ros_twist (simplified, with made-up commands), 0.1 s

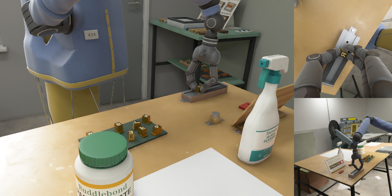R 622 156 54, -7 -11 -99, -98 -17 9, 16, tips 0 -19 177, 15 18 178, -15 21 179. Base. Camera 1165 -745 456, -62 67 -41, 72 69 2

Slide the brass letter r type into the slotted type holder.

twist: {linear: {x: -0.009, y: -0.018, z: 0.029}, angular: {x: -0.01, y: -0.09, z: 0.00}}
gripper: {position: 0.013}
thumb: {thumb_x: 0.000, thumb_y: 0.000, thumb_z: 0.000}
index: {index_x: 0.000, index_y: 0.000, index_z: 0.000}
middle: {middle_x: 0.000, middle_y: 0.000, middle_z: 0.000}
cmd_vel: {linear: {x: 0.000, y: 0.000}, angular: {z: 0.00}}
